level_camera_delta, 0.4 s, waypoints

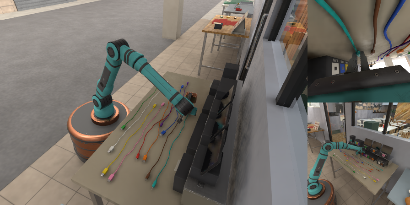R 247 765 938, 32 68 66, -90 0 43, 11. Camera 783, 1 60 80, 100 -1 0

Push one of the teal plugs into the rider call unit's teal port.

R498394538500549500489
